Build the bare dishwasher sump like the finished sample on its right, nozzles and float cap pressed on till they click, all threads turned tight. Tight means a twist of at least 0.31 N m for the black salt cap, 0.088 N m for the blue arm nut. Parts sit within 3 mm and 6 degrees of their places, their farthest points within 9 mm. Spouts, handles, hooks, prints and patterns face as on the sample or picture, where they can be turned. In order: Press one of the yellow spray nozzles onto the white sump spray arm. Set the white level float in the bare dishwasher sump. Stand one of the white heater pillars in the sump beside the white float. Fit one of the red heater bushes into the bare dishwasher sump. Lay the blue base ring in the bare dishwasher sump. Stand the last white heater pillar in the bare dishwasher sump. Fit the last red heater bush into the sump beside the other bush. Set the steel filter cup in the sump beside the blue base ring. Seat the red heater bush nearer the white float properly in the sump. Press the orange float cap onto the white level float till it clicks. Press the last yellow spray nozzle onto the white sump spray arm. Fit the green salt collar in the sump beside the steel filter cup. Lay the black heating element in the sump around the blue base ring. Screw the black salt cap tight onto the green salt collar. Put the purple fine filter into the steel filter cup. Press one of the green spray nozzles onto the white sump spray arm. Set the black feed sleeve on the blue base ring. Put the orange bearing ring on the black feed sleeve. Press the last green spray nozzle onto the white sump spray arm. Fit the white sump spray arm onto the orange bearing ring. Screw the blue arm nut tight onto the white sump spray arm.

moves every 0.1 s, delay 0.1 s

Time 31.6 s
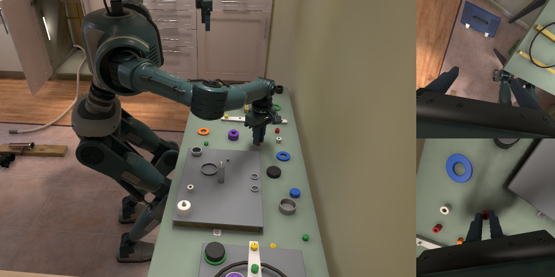C536 R544671489501600500424501435016e498597433 L496620651500600500515500401110e422567666

R493475457500501500500
R491483452500501500500
R491490450e469497475
R491497449500502501500
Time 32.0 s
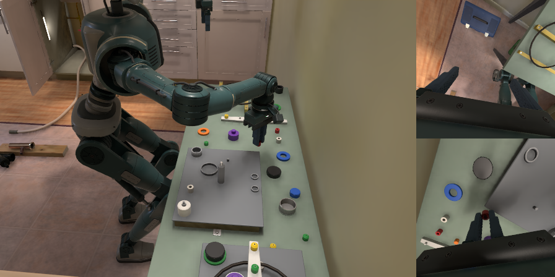C536 R540660473501600501423501437016e487594421 L496620651500600500515500401110e422567666

R491501449
R491504450499502500500
R492504455
R493503466500501500500
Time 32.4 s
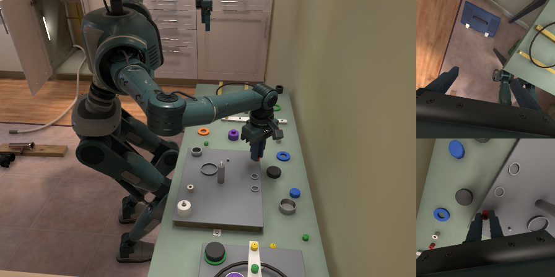C536 R537660452501600501421501438016e474595412 L496620651500600500515500401110e422567666

R496501478500501500500
R498500489
hold
hold
